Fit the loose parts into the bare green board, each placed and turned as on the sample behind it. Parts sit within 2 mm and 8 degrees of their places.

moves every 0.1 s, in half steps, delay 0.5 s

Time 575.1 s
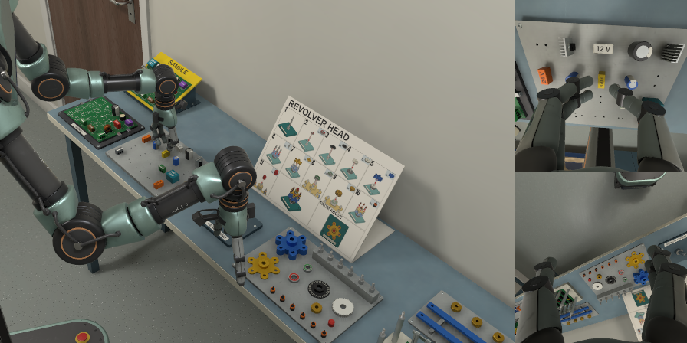C540 R502751480500600500470500595126t500425646i512574647m488574647e430718459 L448799637497600503568504427022t500520646i512481647m488481646e376726607

L497516500
L497524500
L498524499t500495500i500504500m500504500
L498518499i500505500
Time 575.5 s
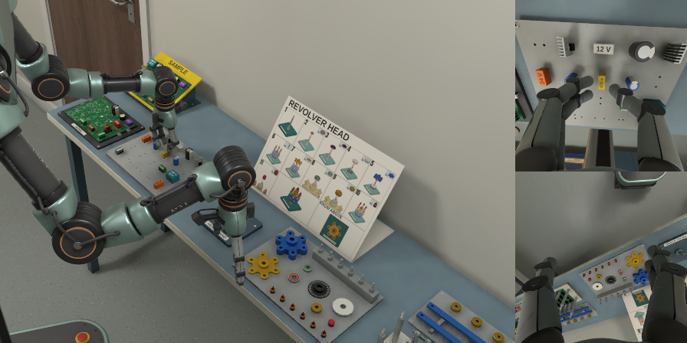C540 R502751480500600500470500595126t500425646i512574647m488574647e430718459 L447800637497600503568504427022t500520646i512481647m488481646e376726607

L500510500500500500500t500495500i500505500m500504500
L497504500t500495500i500505500m500504500
Lt500495500i500505500m500504500
Lt500495500i500505500m500504500
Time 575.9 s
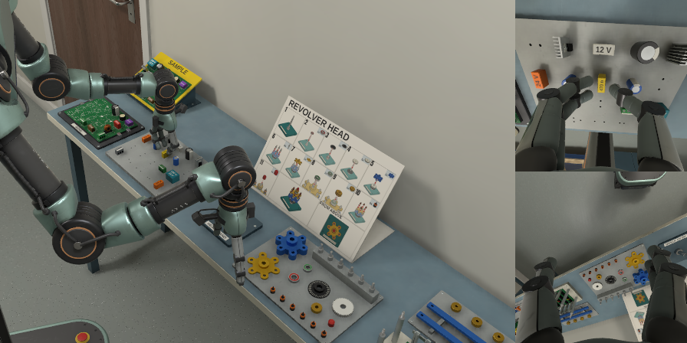C540 R502751481500600500470500595126t500425646i512574647m488574647e430718459 L447804637497600503568504427022t500520646i512481647m488481646e377725607

Lt500498499i500501499m500501500
L497498500t500495498i500503498m500503499
L497492500t500492496i500506497m500505498
L496480502t500491496i500507497m500506497
